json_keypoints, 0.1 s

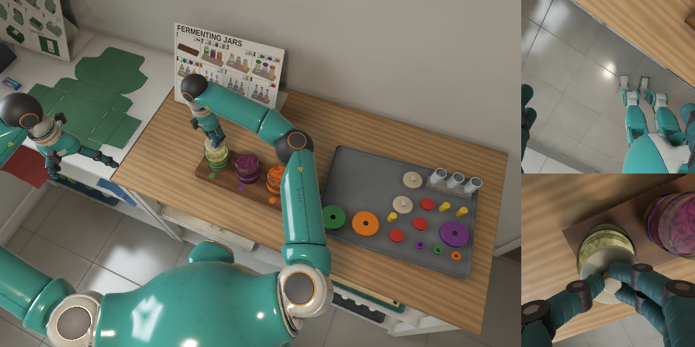R 541 -38 182, -1 0 -100, -78 -62 1, 5, tips 0 -11 145, 12 9 145, -12 13 146. L 397 272 341, 0 0 -100, 0 -100 0, 126, tips 0 75 145, 12 -74 147, -12 -74 147. Base. Camera -73 -181 1088, 46 1 -89, -11 -99 -7
{"right": {"points": [541.8, -37.7, 302.5, 551.0, -30.4, 182.4, 531.2, -46.1, 182.6], "thumb": [0.0, -11.3, 144.9], "index": [11.5, 8.9, 145.1], "middle": [-11.5, 13.2, 145.8]}, "left": {"points": [397.0, 271.7, 460.7, 397.2, 198.9, 340.6, 396.8, 345.0, 340.8], "thumb": [0.0, 75.1, 145.5], "index": [11.5, -74.0, 146.6], "middle": [-11.5, -74.0, 146.6]}, "base": [0.0, 0.0, 0.000]}

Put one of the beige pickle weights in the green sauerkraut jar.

{"right": {"points": [541.8, -38.0, 303.2, 549.0, -32.3, 183.2, 533.3, -44.7, 183.3], "thumb": [0.0, 0.3, 139.8], "index": [11.5, 3.0, 142.1], "middle": [-11.5, 0.7, 140.8]}, "left": {"points": [397.0, 272.1, 460.5, 397.2, 199.2, 340.4, 396.8, 345.3, 340.6]}, "base": [-0.1, 0.1, 0.000]}
